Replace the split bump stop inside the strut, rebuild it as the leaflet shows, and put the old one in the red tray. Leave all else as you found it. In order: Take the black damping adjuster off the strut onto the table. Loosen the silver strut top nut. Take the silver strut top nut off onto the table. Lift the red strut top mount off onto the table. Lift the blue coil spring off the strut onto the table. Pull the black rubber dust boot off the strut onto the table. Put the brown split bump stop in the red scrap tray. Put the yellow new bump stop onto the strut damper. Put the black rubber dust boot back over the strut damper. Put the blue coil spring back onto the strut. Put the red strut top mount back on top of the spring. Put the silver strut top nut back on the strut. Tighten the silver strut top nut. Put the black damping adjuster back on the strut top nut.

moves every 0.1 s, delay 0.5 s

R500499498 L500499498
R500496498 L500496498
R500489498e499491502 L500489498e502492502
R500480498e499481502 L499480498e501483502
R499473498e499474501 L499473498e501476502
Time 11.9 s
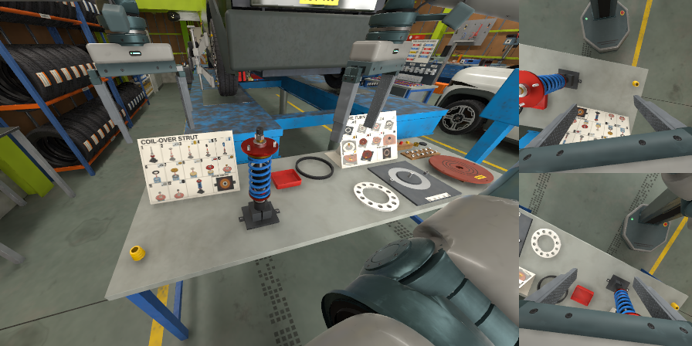C537 R558545349500600500418500443128e628500308 L442545350500600500418500442128e408493273 E465537

R499470498e498473501 L499471498e502475502
R499472498e499474501 L500472498e503476502
R500478499e500478503 L500478499e501478502
Re501486503 Le500486502
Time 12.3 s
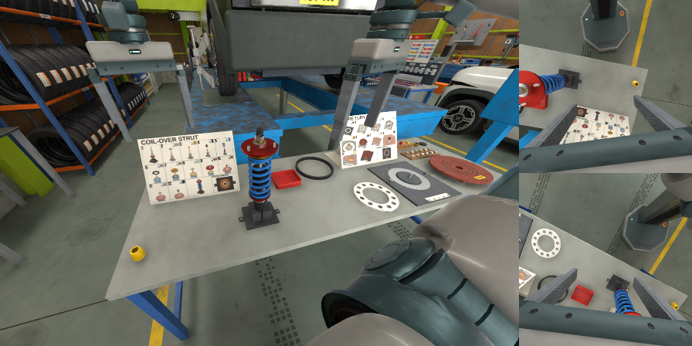C537 R558544349500600499418500443128e628499308 L442545350500600500418500442128e408493273 E465537

R500495499
L499499498
hold
hold
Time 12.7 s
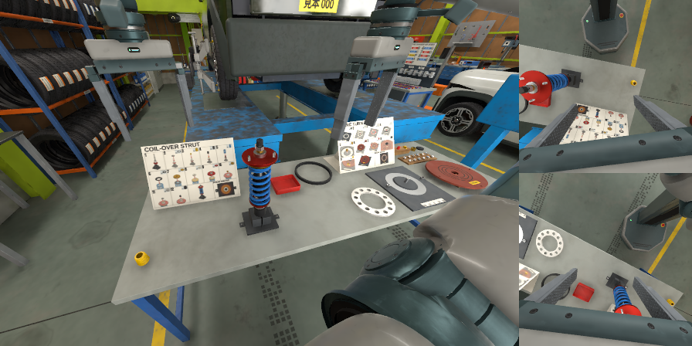C537 R558544349500600500418500443128e628499308 L442544350500600500418500442128e408492273 E465537

hold
B500499499
B497493494
B492482486
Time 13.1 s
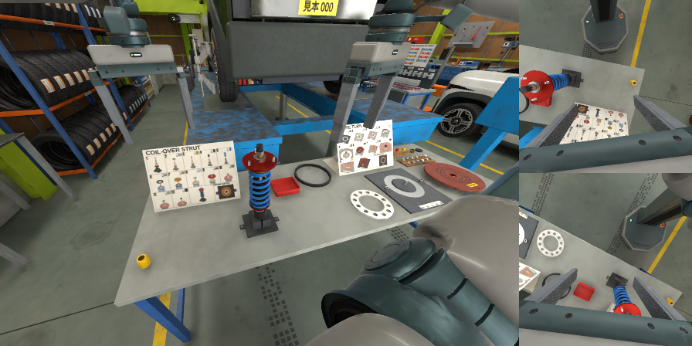C537 R558545349500600499418500443128e628500308 L442546350500600500418500442128e408493273 E465537

B487470476
B482459467
B478452461
B477448458
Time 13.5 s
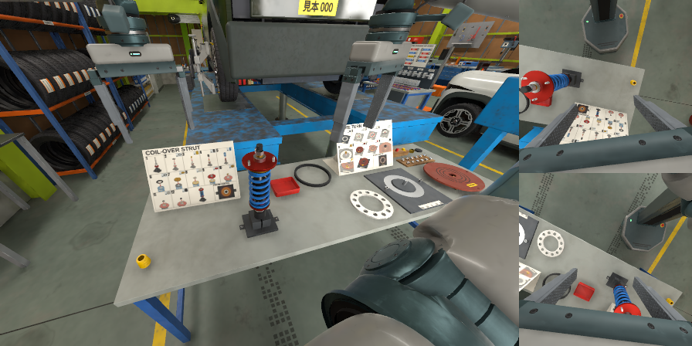C537 R558545349500600500418500443128e630499308 L442546350501600500418500442128e409493273 E465537

B477448457
B478452459
B480458464
B485467472
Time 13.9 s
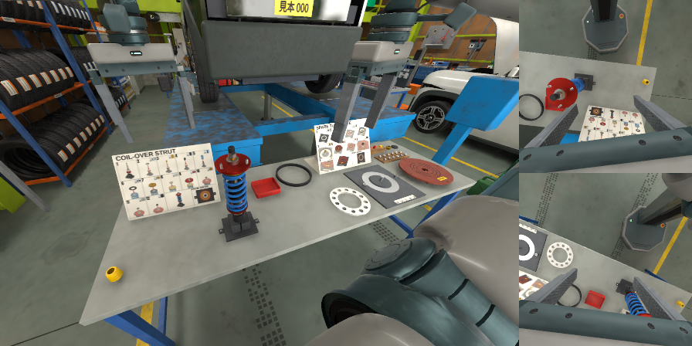C537 R558545349500600500418500443128e629500307 L443545350500600500418500442128e408492273 E465537

B490478482
B496490491
R495498498
hold
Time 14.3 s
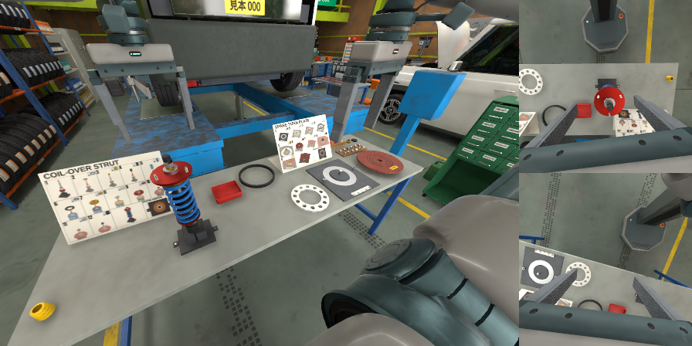C537 R557545349500600499418499443128e627499307 L441545350500600500418500442128e406493272 E465537

L500499498
hold
hold
hold
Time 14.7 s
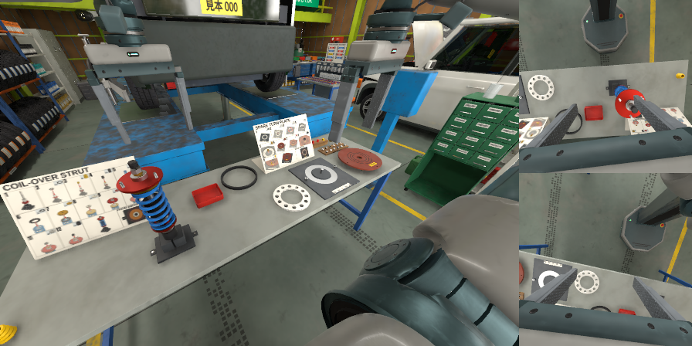C537 R556545349500600499418500442128e626499308 L441545350500600500418500442128e406493272 E465537

hold
hold
hold
hold
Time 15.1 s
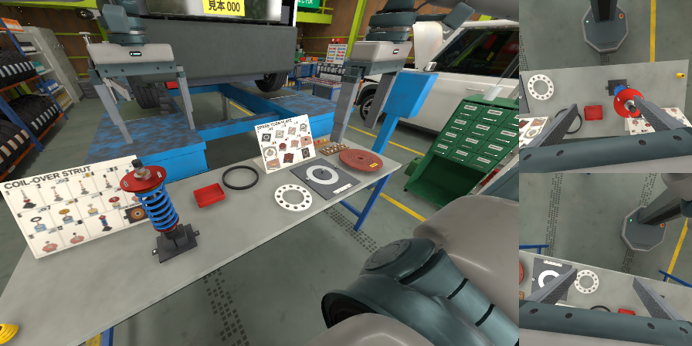C537 R558545349500600500418500443128e628500308 L442545350500600500418500442128e408493273 E465537

hold
E501500
L499499498 E516500
E545499
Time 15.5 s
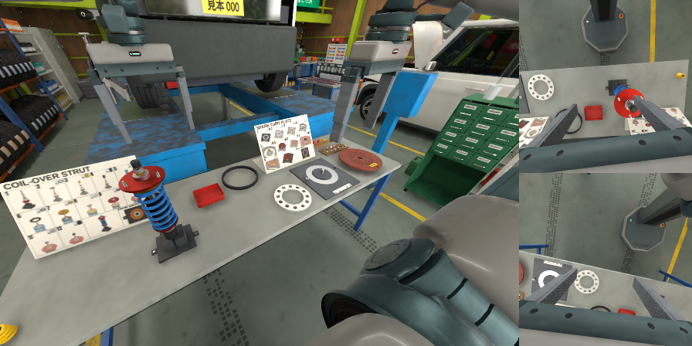C537 R557545349500600500418500443128e628499308 L442546350500600500418500442128e408493273 E465537

E577498
E601498
E607498
E593498
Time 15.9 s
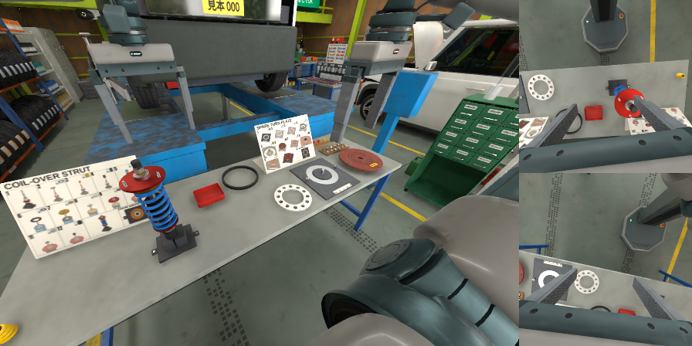C537 R559545348500600500417500444128e629499306 L444545351500600500417500444128e408493274 E466537

E562498
hold
hold
hold
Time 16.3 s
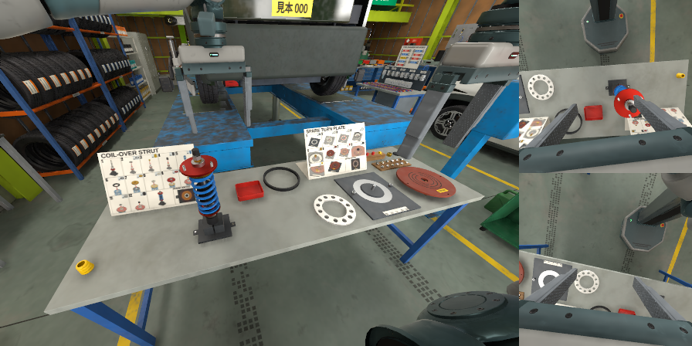C537 R599545318500600500402500478128e649500253 L493546363500600500402500478128e431493305 E488536

hold
hold
hold
hold
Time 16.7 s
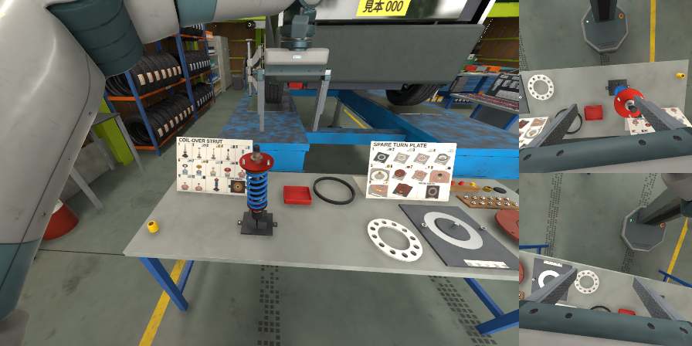C536 R616545296500600500400500499128e650500221 L521546362500600500400500499128e449493318 E500536

hold
R499500498500501500500
R501501498500503501500
R502502497501505502500
R503503497501507502500
R504505496501509503500
R505507496501510504500e509516497
R505509496501512505500e511521497
R505510496500513505500e512523498
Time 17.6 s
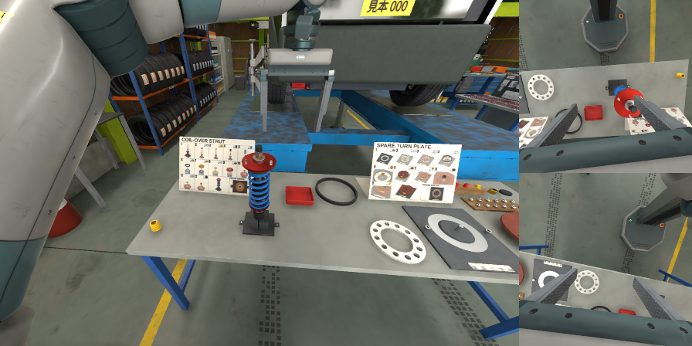C536 R616545295499600499400499501128e651500221 L522546362500600500400500499128e449493319 E500536

R505512496500515506500e512525498
R505513497499516506500e512526498
R504515498499517507500e513530499
R502517499499518507500e513532502
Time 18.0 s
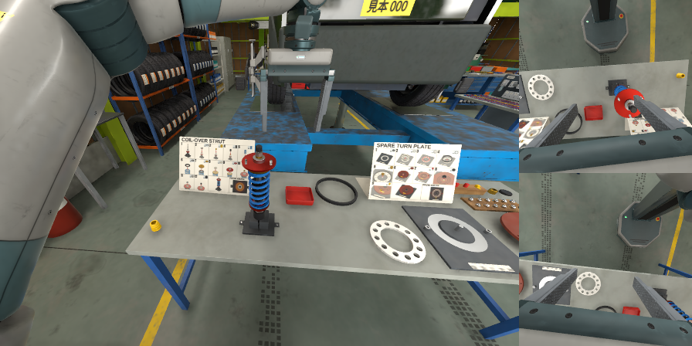C536 R618548294495600501401495513128e654507218 L522546362500600500400500499128e449493319 E500536

R501518501498519508500e513533504
R499519503497519508500e513535507
R496519504496519509500e513537511
R494519506496518508500e512538514
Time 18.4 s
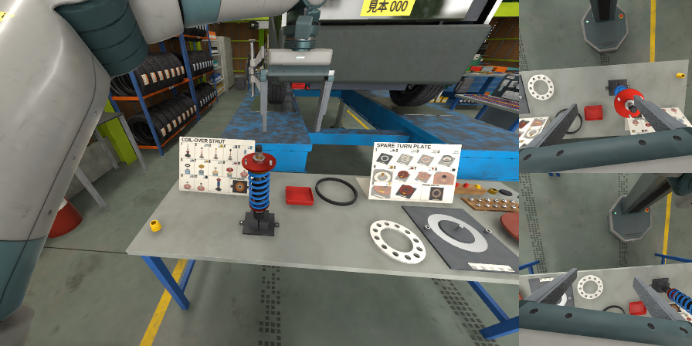C536 R620553293487599503406487531128e658516217 L522546362500600500400500499128e449493319 E500536

R491519508495518508500e511537518
R488519511494518508500e510537522
R485518513493518508500e509537526
R482517514493517507500e507535530
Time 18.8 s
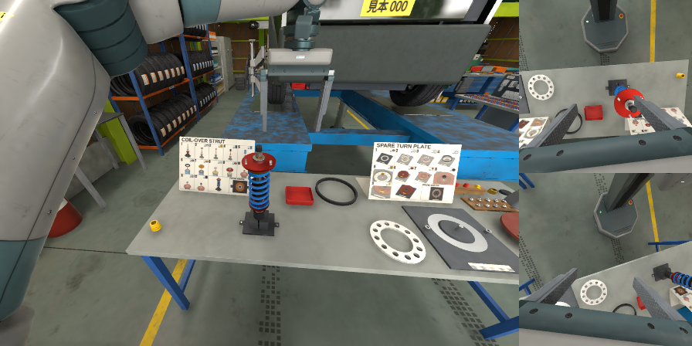C536 R621559294478597504417479552128e663528218 L521546362500600500400500499128e449493319 E500536

R480515516492516506500e505531534
R477513517491516504500e503527537
R475511517491515503500e501523540
R473508518491515502500e498520541
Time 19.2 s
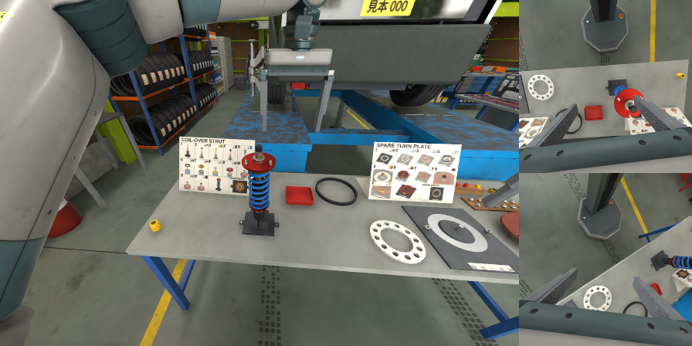C536 R618567298469595504434475571128e666541225 L521546362500600500400500499128e449493319 E500536

R473506518491514501500e497515542 Le502499501
R472504518491514500500e495509542 Le503500500
R470501518492514498500e493505543
R469499518492514497500e491499545 Le504501500
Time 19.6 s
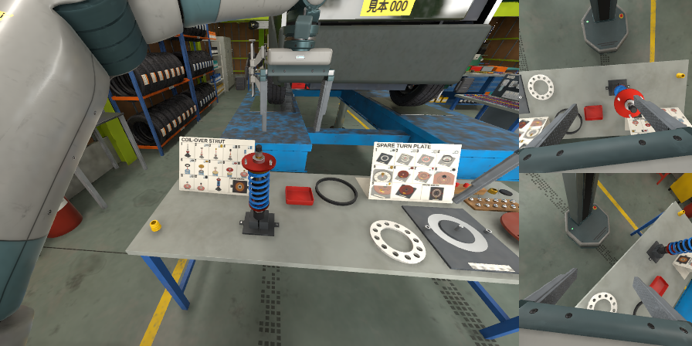C536 R611572304463593501452480585128e667551237 L521546362500600500400500499128e449493319 E500536

R470497516493514495500e489494543
R472496514493513494500e489491540
R473494513494513493500e487487540
R474493512495513493500e487485536
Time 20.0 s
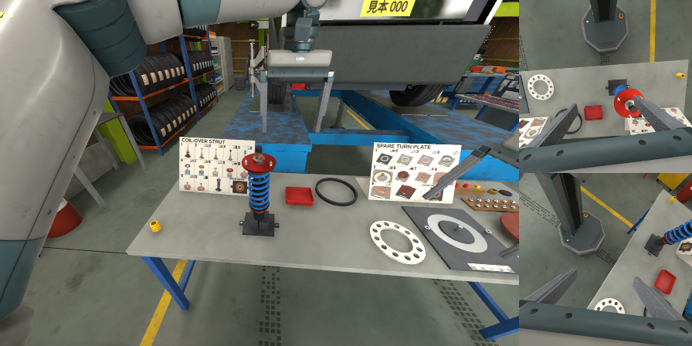C536 R602575310462592497468489594128e666556252 L521546362500600500400500499128e449493318 E500536

R476492511496513492500e486480533
R478491509497513491500e486479530
R480491508498513491500e485476527
R482491507499512491500e485476524
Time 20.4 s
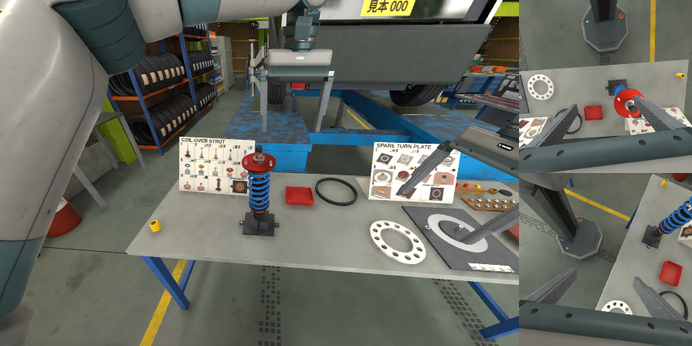C536 R592574316467594495484500599128e662552267 L521546362500600500400500499128e449492318 E500536

R484491506499512491500e485477522
R486490505500511491500e486477519
R487491504501511492500e486477516
R489491503501510492500e487479514
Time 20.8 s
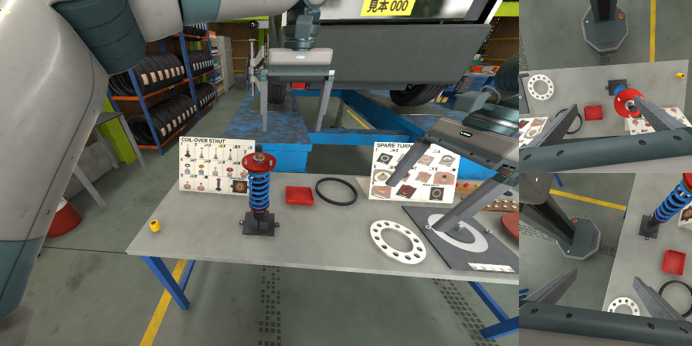C536 R584572320476597494501506600128e657545278 L522546362500600500400500499128e449492318 E500536

R490492502501509493500e488481512
R492492502501508494500e489483510
R493493502502508495500e491485507
R495494501502507495500e492487506
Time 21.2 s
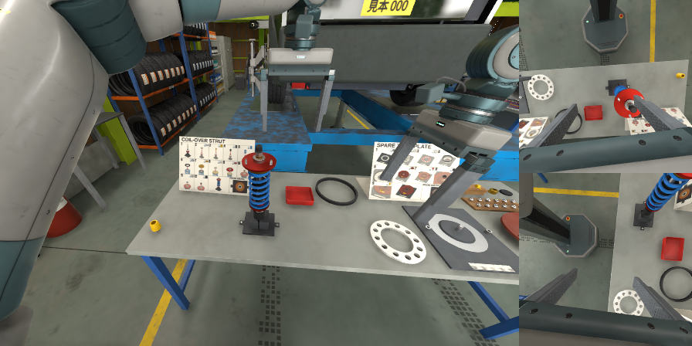C536 R579569323487599496516506599128e652536285 L522546362500600500400500499128e450492318 E500536

R496495500501505496500e493489505
R497496500501503497500
R497497500501502498500
hold
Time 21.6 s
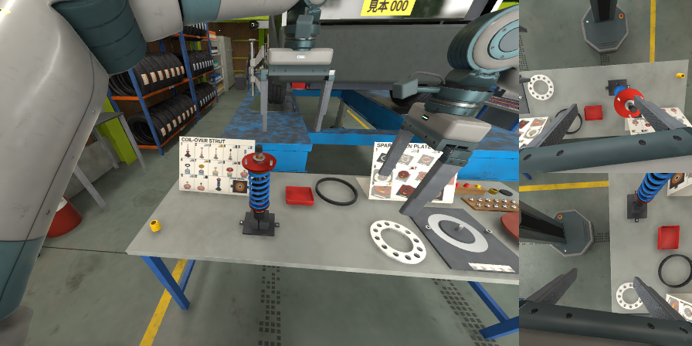C536 R576567324495600498527503596128e648529288 L522546362500600500400500499128e450492318 E500536

hold
hold
hold
hold
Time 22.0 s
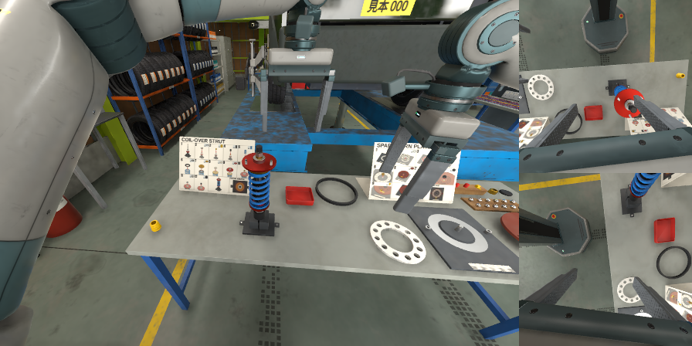C536 R575565325499600500533501594128e646526290 L522546362500600500400500499128e450492318 E500536

R498498498
hold
R498498498
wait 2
R499499499500522500460 L494502502500495500460
R499499499500543500460 L490506506500489500460
R499499499500558500460e500490493 L485509510500483500460
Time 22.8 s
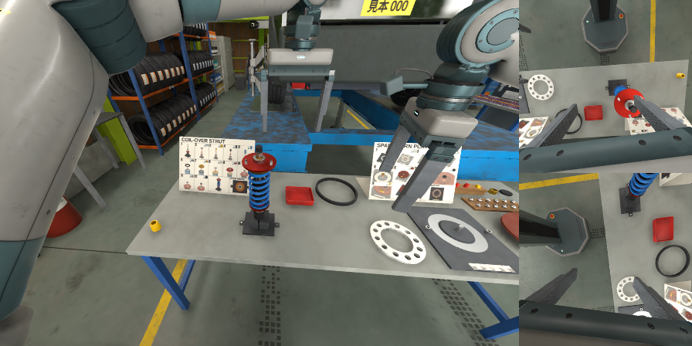C536 R574565325500600500534500594128e646525290 L522546362500600500400500499128e450492318 E500536

R498499498500562500462 L482511511500480500462
R499498498500563500500 L480511512500479500500
R499498498500563500500e500489493 L480511512500478500500
R499498499500563500500 L480511513501478500500
R499499499500564500500 L481512513501478500500
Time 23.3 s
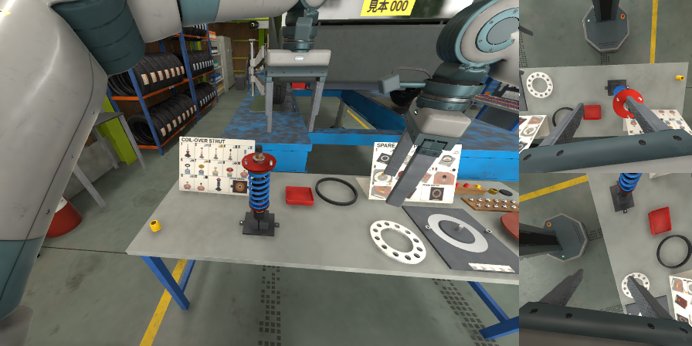C536 R574565325500600500562500579082e646524289 L520547363500600500400500491088e448493318 E500536

R498499499500564500500e499489494 L480512513501478500500
R499499499500563500500 L480512513500478500500
R498499499500563500500 L480511513500478500500
R499499498500559500500e497489494 L480511513500479500500
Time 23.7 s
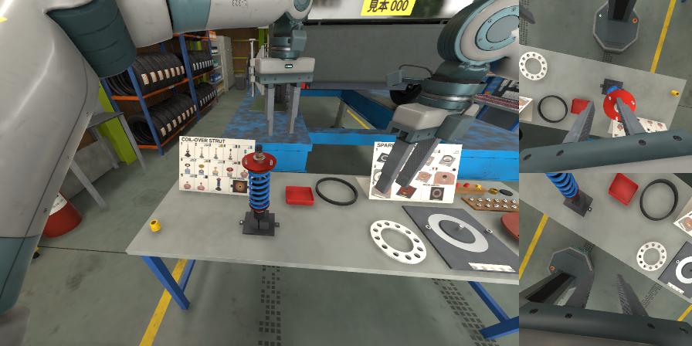C536 R575564325500600499599500513050e646519286 L513551368500600499406500466050e444494319 E500536

R499499498500542500500 L482510512500481500500
L485509510501484500500
L490505505501489500500
R499499499 L495502502
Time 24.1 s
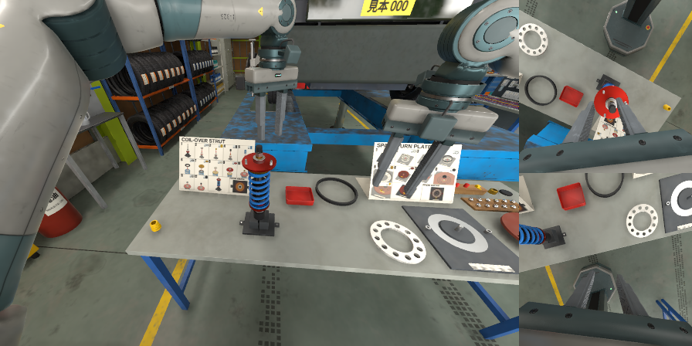C536 R575565325500600500580500439050e646516283 L507556373500600500419500442050e440495320 E500536

hold
hold
hold
hold
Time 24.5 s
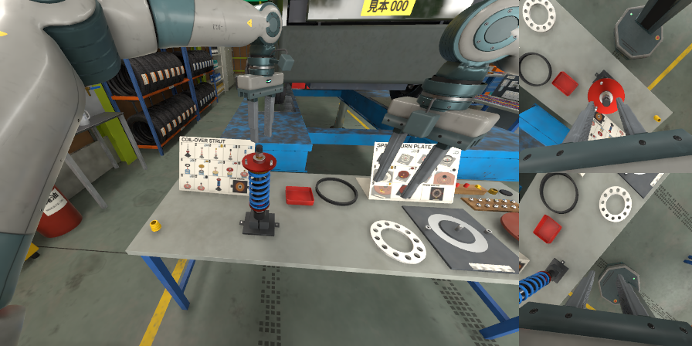C536 R575565324499600500544500410050e646513281 L501560378500600500434500425050e437496321 E500536

hold
L498498497
L497498497
hold
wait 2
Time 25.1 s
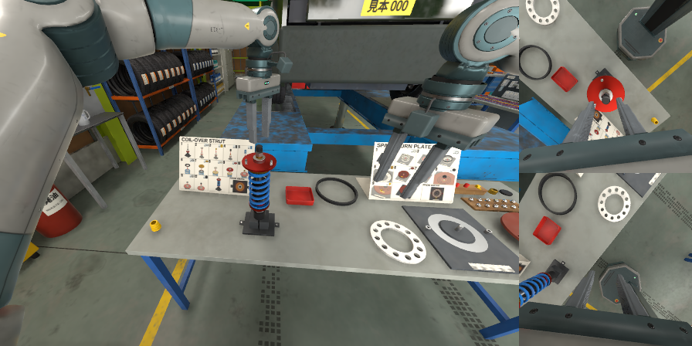C536 R575565325499600500544500410050e646513281 L501560378500600500436500423050e437496321 E500536

L499504499
L499510499
L499516499
L499519499
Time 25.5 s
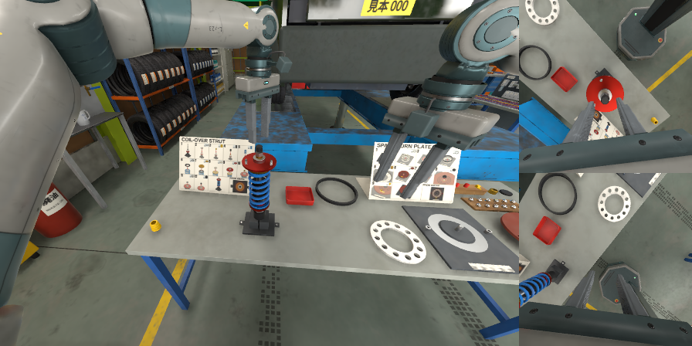C536 R575565325499600500544500410050e646513281 L500560378500600500436500423050e436496321 E500536

L499519498
L499515498e501506504
L499509498e502503502
hold
hold
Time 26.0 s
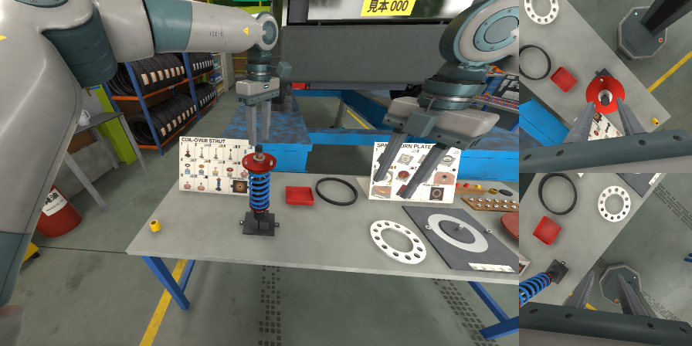C536 R575565325499600500544500410050e646513281 L500564378500600500436500423050e435498322 E500536

hold
L499499499500500500460
L499499499500500500460
L499499499500500500468
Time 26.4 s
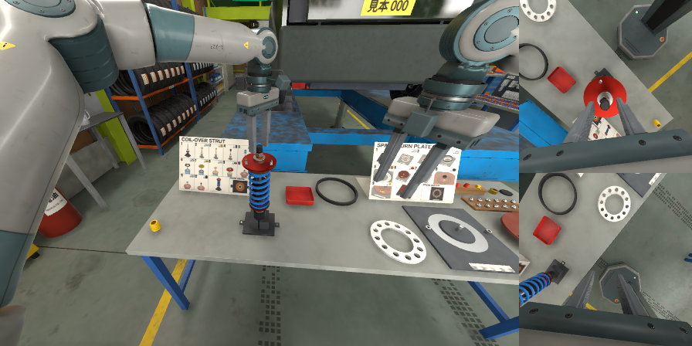C536 R575565325499600500544500410050e646513281 L500569378500600500436500423050e435499322 E500536

hold
L499499498500500499500
hold
hold
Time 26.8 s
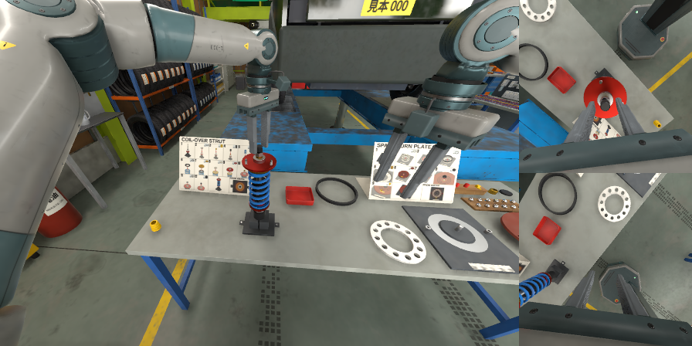C536 R575565325499600500544500410050e646513281 L501569378500600500436500423021e435499323 E500536

L499494498
R498499499 L498486498
R492499503 L497473498
R484498509 L492466497500499500500
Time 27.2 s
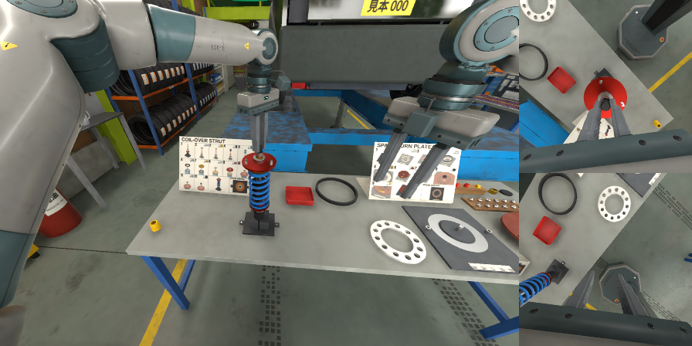C536 R575565325499600500544500410050e646513281 L500569378500600500436500423021e435499322 E500536

R470498520 L474473494500494500500
R458498529 L454486491500489500500e464488487
R448498535 L438498488500486500500e449489484
R443498538 L433504485500484500500e445493482
R443498538 L433508484499483500500e445498482
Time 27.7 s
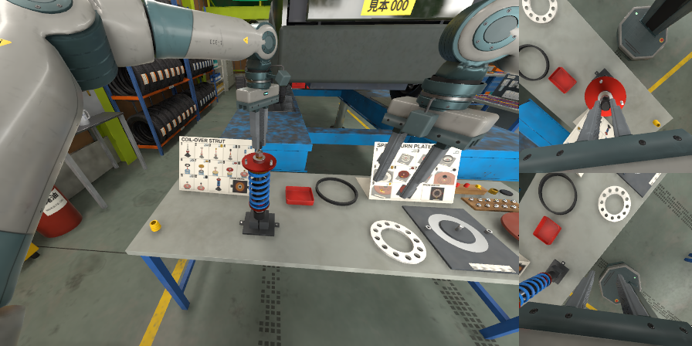C536 R573565325499600500544500410050e644512283 L500564378500600500436500423021e435496321 E500536

R445498538501500500500 L437513484499483500500e448502483
R446498538 L441523486499482500500e452506485
R445498539 L447534487500481500500
R444498539 L457545490500480501500
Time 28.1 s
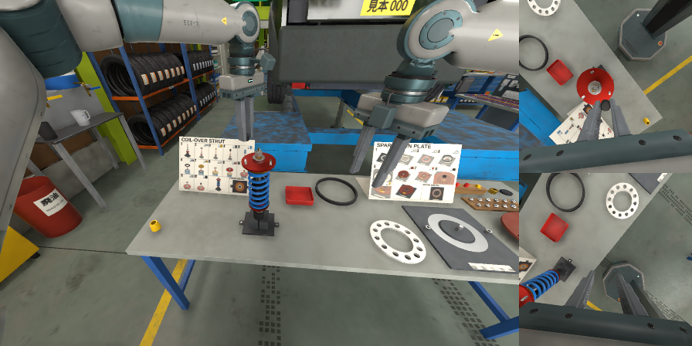C536 R559564336500600499544499410050e630506297 L484559375500600500447500415021e419492315 E500536

R444498539 L467553492500481500500e470524502
R445498539 L479560494500482500500e477532511
R446498539 L488564496500483500500e485532515
R447498538 L494566497500484500500e490536518
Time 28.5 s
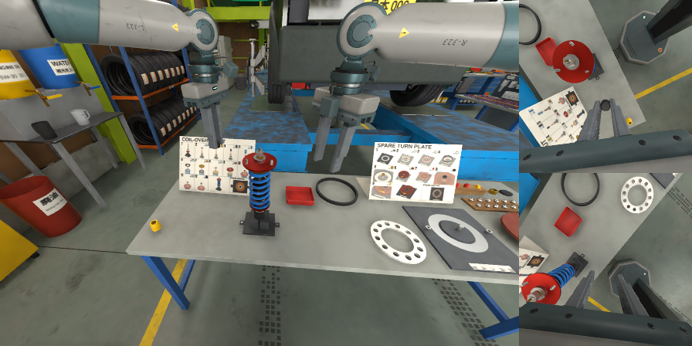C536 R542564348500600499544499410050e616503308 L465564370501600500464500407021e405492310 E500536

R450498536 L497565497500484500500e492539519
R461498528 L497565497500484500500e493541519
R472498519 L498565498500484500500e492545519
R486498510 L498565498501484500500e495544518
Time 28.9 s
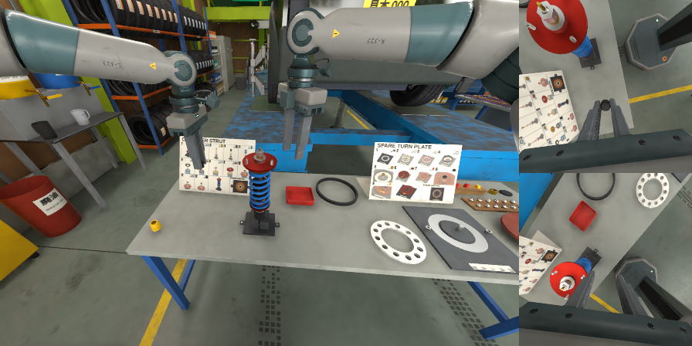C536 R520563364500600499544499410050e589503321 L452585367500600500489500401021e391502310 E500536

L499565498501484500500e498543517
L498565497501484500500e497547515
L498566497500485500500e498548514
L497566498500485500500
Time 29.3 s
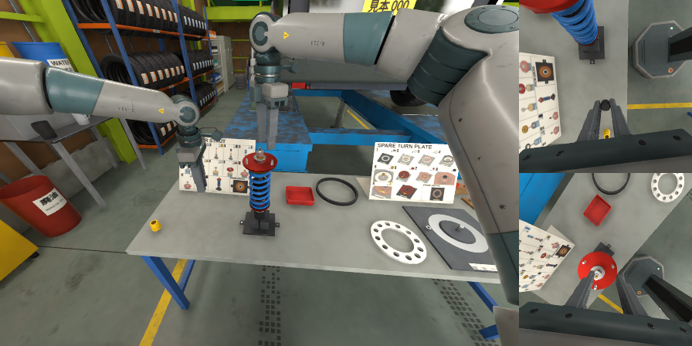C536 R503563376500600499544499410050e571505326 L450609367500600499509499400021e389515316 E500536

L497564499501485500500e501547511
L498555499501487500500e498546507
L499545498501490500500
L499532498501494500500
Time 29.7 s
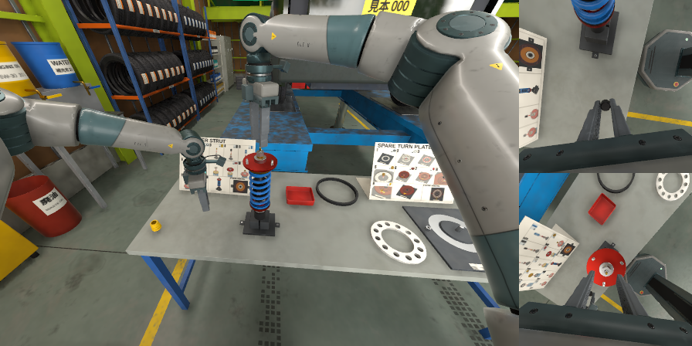C536 R501563378500600500544500410050e569505326 L449633366500600499529499404021e387531321 E500536

L500523498501497500500
L501517499
L501514499
L501509499
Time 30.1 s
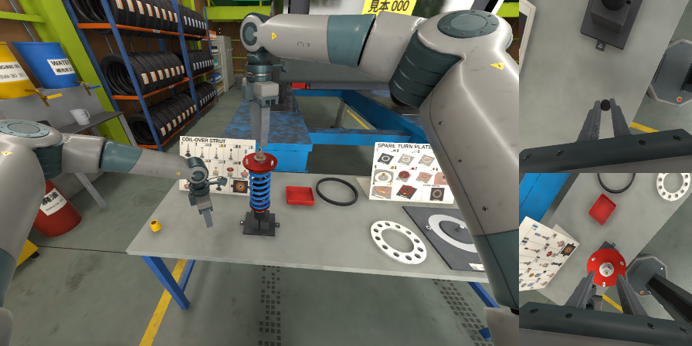C536 R501563378500600500544500410050e569505326 L448655366500600499545499411021e387547324 E500536

L501504499500500500529
hold
hold
hold
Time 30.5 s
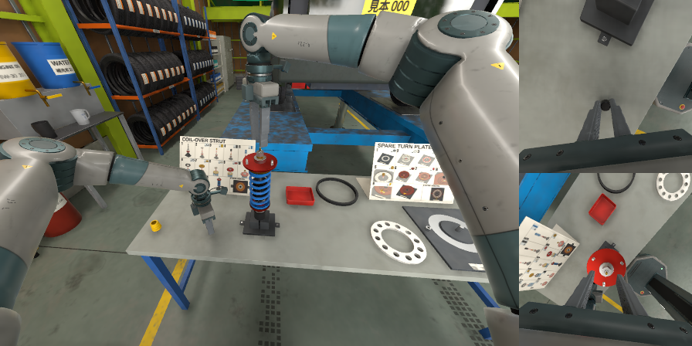C536 R501563378500600500544500410050e569505326 L448664366500600500549500413021e388552325 E500536

hold
L500499499
hold
hold
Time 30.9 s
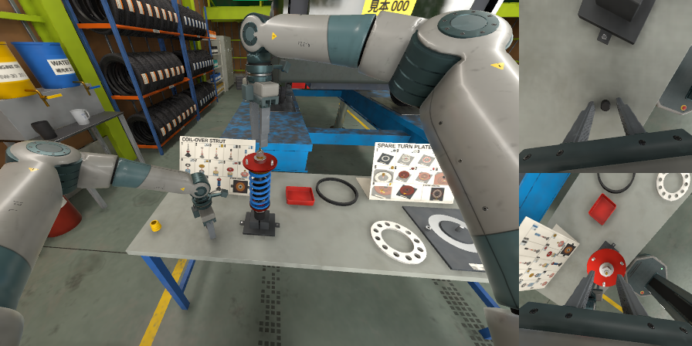C536 R501563378500600500544500410050e569505326 L448666366500600500549500413050e388553325 E500536

hold
hold
R503499499 L502498499
L503498499
hold
R502499498
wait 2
R501502498
R501506498
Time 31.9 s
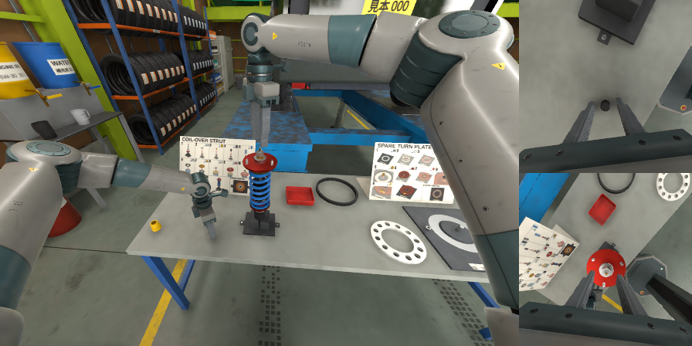C536 R501563378500600500544500410050e569505326 L448665366500600500549500413050e388553325 E500536

R502513498
R502517498
R502519498
R501518498
R501515498500501500500
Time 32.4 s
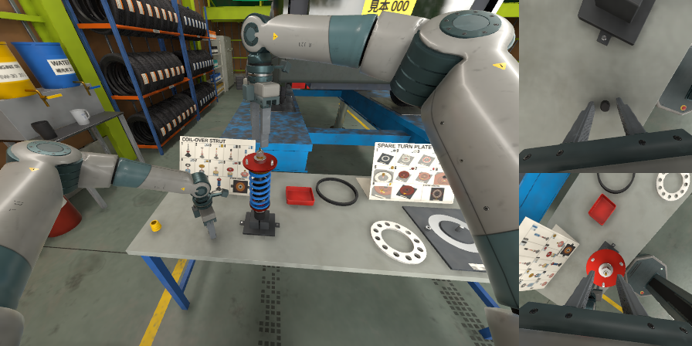C536 R501564377500600500544500410050e570505326 L448665366500600500549500413050e388553325 E500536

R501511498
R501506499
hold
hold
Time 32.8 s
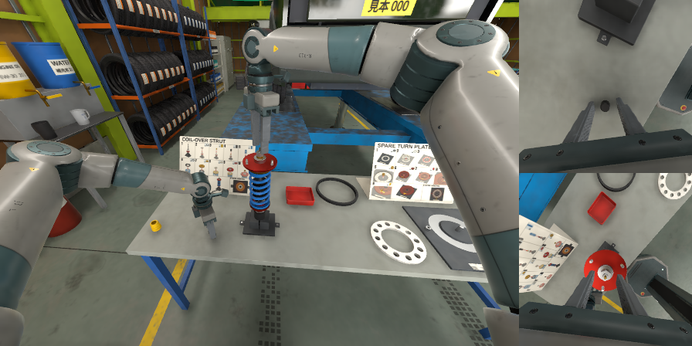C536 R502571377500600500544500410050e571508328 L448665366500600500549500413050e388553325 E500536

R501499499500500500460
R501499499500500500460
R501499498500500500462
hold
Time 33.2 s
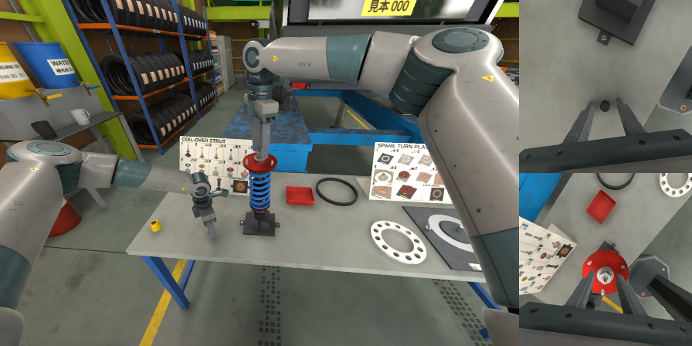C536 R501574377500600500543500410050e572509328 L448665366500600500549500413050e388553325 E500536

hold
hold
R501499498500477500500
R501499498500454500500 L501498499
